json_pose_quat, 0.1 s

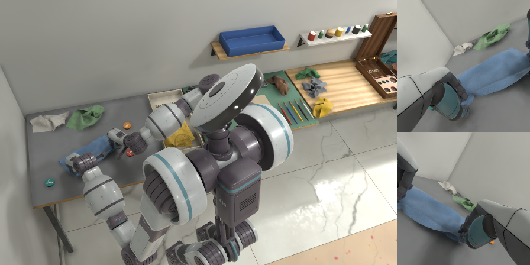R 638 134 37, 26 4 -96, 96 12 26, 0, tips 21 53 152, 30 65 156, 6 55 151. L 593 349 21, 0 0 -100, -96 -29 0, 14, tips 21 -41 154, 30 -76 155, 6 -76 155. Base. Camera -381 511 1531, 45 -42 -78, -58 -81 10
{"right": {"position": [0.638, 0.134, 0.037], "rotation": [0.087, 0.656, 0.743, 0.101], "gripper": 0.000, "thumb": [0.021, 0.053, 0.152], "index": [0.030, 0.065, 0.156], "middle": [0.006, 0.055, 0.151]}, "left": {"position": [0.593, 0.349, 0.021], "rotation": [0.001, -0.804, 0.595, 0.001], "gripper": 0.014, "thumb": [0.021, -0.041, 0.154], "index": [0.030, -0.076, 0.155], "middle": [0.006, -0.076, 0.155]}, "base": [0.000, 0.000, 0.000]}

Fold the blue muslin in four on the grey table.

{"right": {"position": [0.639, 0.134, 0.036], "thumb": [0.025, 0.081, 0.140], "index": [0.029, 0.040, 0.145], "middle": [0.007, 0.051, 0.149]}, "left": {"position": [0.596, 0.350, 0.018], "rotation": [-0.001, -0.803, 0.595, 0.004], "gripper": 0.004, "thumb": [0.021, -0.047, 0.154], "index": [0.030, -0.070, 0.155], "middle": [0.006, -0.071, 0.155]}}
